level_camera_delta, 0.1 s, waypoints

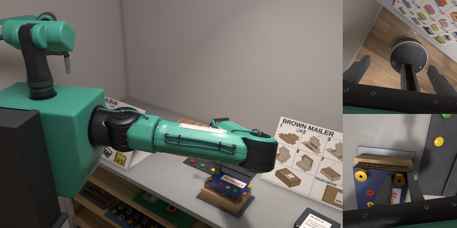R 199 794 1067, 1 100 0, 36 0 93, 28. L -514 422 1300, 0 100 0, 98 0 -22, 110. Base. Camera 893, 0 44 90, 100 0 0

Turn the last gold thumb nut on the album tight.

R500501499500521500484 L499500500500500500500 B500500500
